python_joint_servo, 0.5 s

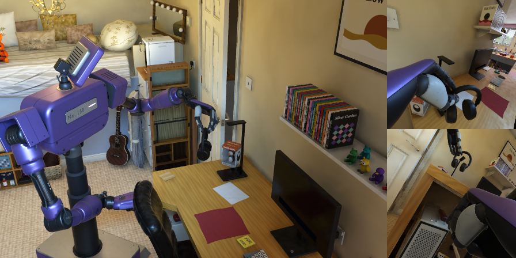R joints 24 7 -110 83 -65 -65 112, 356 243 568, 48 43 -77, 68 38 63, 0, tips 37 77 140, 31 82 217, 11 76 130, -17 70 116, -39 68 104. L joints -16 52 35 120 75 -57 40, 651 606 1091, 35 -62 -70, -92 -37 -13, 13, tips 27 -58 217, 36 -97 220, 6 -98 219, -22 -93 212, -48 -95 191. Torso joints 520. Camera 1604 -1520 2245, -40 80 -44, 90 44 0
right.servo_j([0.418, 0.115, -1.918, 1.446, -1.129, -1.136, 1.962])
right.gripper.move(0.000)
right.move_thumb(0.037, 0.077, 0.140)
right.move_index(0.031, 0.082, 0.217)
right.move_middle(0.011, 0.076, 0.130)
right.move_ring(-0.017, 0.070, 0.116)
right.move_little(-0.039, 0.068, 0.104)
left.servo_j([-0.272, 0.901, 0.619, 2.094, 1.316, -0.998, 0.691])
left.gripper.move(0.013)
left.move_thumb(0.027, -0.058, 0.217)
left.move_index(0.036, -0.097, 0.220)
left.move_middle(0.006, -0.098, 0.219)
left.move_ring(-0.022, -0.093, 0.212)
left.move_little(-0.048, -0.095, 0.191)
torso.move(0.520)

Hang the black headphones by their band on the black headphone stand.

right.servo_j([0.418, 0.115, -1.918, 1.447, -1.128, -1.135, 1.962])
right.move_index(0.030, 0.084, 0.218)
left.servo_j([-0.186, 0.917, 0.566, 2.255, 0.883, -1.123, 1.225])
left.gripper.move(0.000)
left.move_thumb(0.028, -0.090, 0.206)
left.move_index(0.035, -0.077, 0.212)
left.move_middle(0.007, -0.090, 0.215)
left.move_ring(-0.022, -0.090, 0.211)
left.move_little(-0.048, -0.096, 0.191)
